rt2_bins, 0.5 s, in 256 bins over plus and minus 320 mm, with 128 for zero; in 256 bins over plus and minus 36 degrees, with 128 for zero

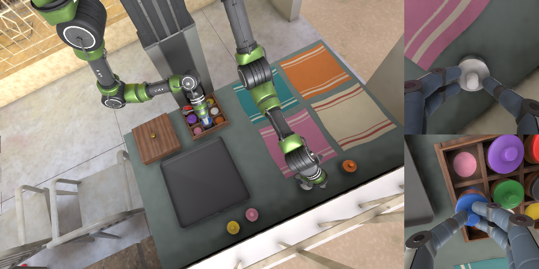R 237 -16 92, 0 0 -100, -99 13 0, 4, tips 0 -12 146, 12 9 146, -12 10 147. L 690 237 56, 0 0 -100, 82 58 0, 27, tips 0 22 145, 12 -21 146, -12 -21 146. Base. Camera 771 -46 1081, -43 -2 -90, 40 90 -20

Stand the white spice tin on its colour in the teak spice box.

0 128 128 124 128 126 128 255 128 128 128 128 128 128 128 128 128 128 128 127 128 128 128 231 128 126 128 128 131 128 128 130 128 128 128 128
